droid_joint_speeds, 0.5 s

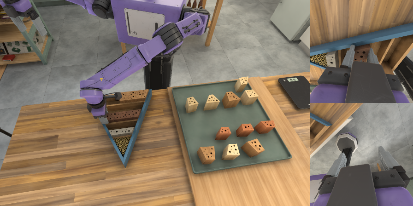R joints 162 77 51 105 1 -159 97, 388 -413 352, 0 0 -100, 0 -100 0, 94. L joints 109 -12 46 55 -21 -79 7, 563 -57 77, 0 0 -100, -90 -44 0, 38. Torso joints 839. Base. Camera 875 287 787, -53 -17 -83, -30 95 0

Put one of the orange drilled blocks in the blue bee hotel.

[0.00, 0.00, 0.00, 0.00, 0.00, 0.00, 0.00, 0.00, 0.06, 0.01, 0.02, 0.01, 0.04, -0.05, 0.02, 0.44, 0.000, 0.000, 0.000, 0.000]
